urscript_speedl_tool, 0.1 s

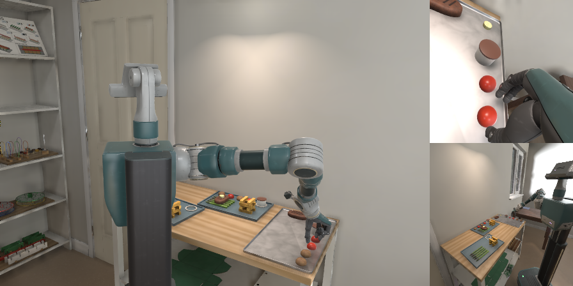R 414 643 1172, -4 100 1, 82 3 57, 47, tips 15 15 125, 24 78 125, 6 77 125, -10 40 66, -21 39 60. Base. Camera 691, 1 22 98, 100 -3 0

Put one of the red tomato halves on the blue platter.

speedl(in_tool([-0.001, -0.012, 0.018, 0.00, 0.00, 0.00]), a=5)
rq_move(130)
set_thumb([0.000, 0.000, 0.000])
set_index([0.000, 0.000, 0.000])
set_middle([0.000, 0.000, 0.000])
set_ring([0.000, 0.000, 0.000])
set_little([0.000, 0.000, 0.000])
set_base([0.000, 0.000, 0.00])
